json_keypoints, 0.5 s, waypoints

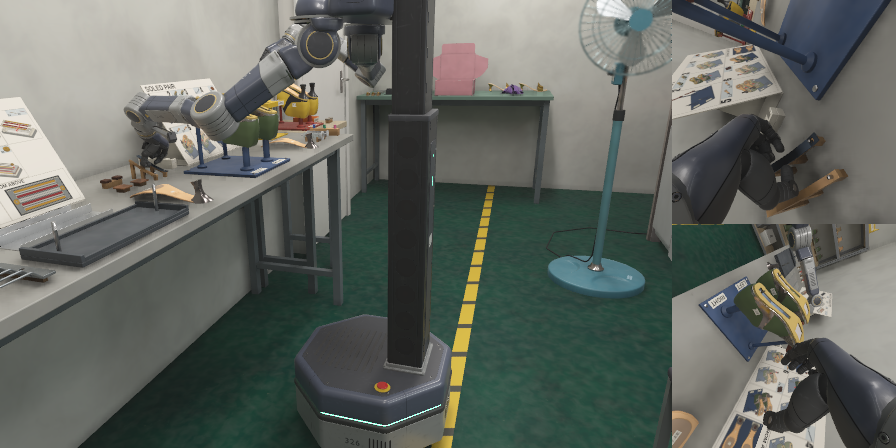R 464 -308 1123, 50 0 -86, 0 100 0, 70, tips 15 4 124, 21 89 125, 4 89 125, -13 90 122, -27 90 109. L 678 144 882, 48 0 -87, -1 100 0, 10, tips 18 -29 106, 18 -64 108, 6 -43 74, -10 -40 66, -22 -39 60. Base. Camera -380 1421 1203, 31 -89 -32, -95 -32 -3
{"right": {"points": [403.2, -308.7, 1226.6, 463.9, -353.3, 1122.9, 463.6, -263.3, 1123.1], "thumb": [14.8, 4.1, 124.0], "index": [21.1, 89.1, 125.4], "middle": [4.5, 89.0, 125.4], "ring": [-12.5, 89.9, 121.9], "little": [-27.1, 89.6, 109.0]}, "left": {"points": [619.8, 143.9, 987.3, 677.9, 159.2, 882.3, 678.1, 129.2, 882.3], "thumb": [17.6, -28.7, 106.3], "index": [17.6, -64.4, 108.2], "middle": [6.4, -43.1, 73.9], "ring": [-10.1, -39.9, 65.7], "little": [-21.5, -38.7, 59.8]}, "base": [0.0, 0.0, 0.000]}

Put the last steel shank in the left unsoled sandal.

{"right": {"points": [403.2, -308.9, 1226.6, 463.9, -353.7, 1122.9, 463.6, -263.3, 1123.1], "index": [21.1, 89.7, 125.3], "middle": [4.5, 88.9, 125.4], "ring": [-12.4, 90.5, 121.9], "little": [-27.5, 91.5, 109.0]}, "left": {"points": [621.0, 144.3, 988.1, 677.9, 154.5, 882.4, 678.2, 134.1, 882.6], "thumb": [18.1, -34.1, 106.4], "index": [19.0, -54.6, 108.3], "middle": [6.4, -43.3, 73.4], "ring": [-10.1, -40.0, 65.8], "little": [-21.3, -38.6, 59.9]}, "base": [0.0, 0.2, 0.000]}
